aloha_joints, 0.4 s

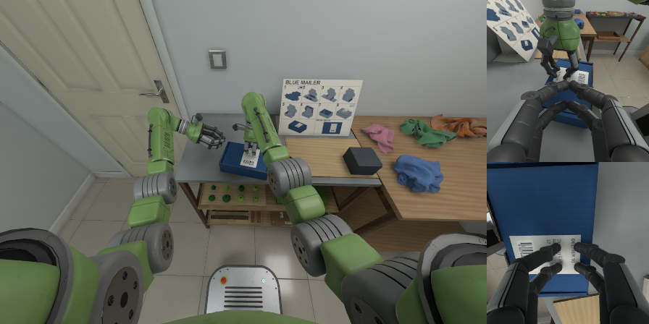R joints -16 40 40 24 46 -129 76, 646 -35 945, 1 0 -100, 97 -23 1, 19, tips 18 -18 147, 18 17 146, -18 18 146, -18 -17 147. L joints 13 33 34 36 118 -139 57, 627 107 1019, -2 -88 -47, -100 2 -1, 0, tips 19 8 146, 18 -5 146, -18 -7 146, -18 6 146. Torso joints 696. Base. Camera 107 2 1536, 61 0 -79, 1 -100 0
[0.233, 0.573, 0.589, 0.626, 2.054, -2.428, 1.003, 0.00, 0.019, 0.008, 0.146, 0.018, -0.005, 0.146, -0.018, -0.007, 0.146, -0.018, 0.006, 0.146, -0.282, 0.693, 0.705, 0.411, 0.806, -2.256, 1.322, 0.15, 0.018, -0.018, 0.147, 0.018, 0.017, 0.146, -0.018, 0.018, 0.146, -0.018, -0.017, 0.147, 0.696, 0.000, 0.000, 0.000]

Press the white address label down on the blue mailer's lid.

[0.234, 0.560, 0.604, 0.634, 2.061, -2.434, 1.014, 0.00, 0.019, 0.005, 0.144, 0.018, -0.002, 0.145, -0.018, -0.004, 0.145, -0.018, 0.003, 0.144, -0.312, 0.441, 0.975, 0.559, 0.797, -2.311, 1.373, 0.17, 0.019, -0.018, 0.147, 0.018, 0.018, 0.147, -0.018, 0.018, 0.147, -0.018, -0.019, 0.147, 0.696, 0.000, 0.000, 0.000]
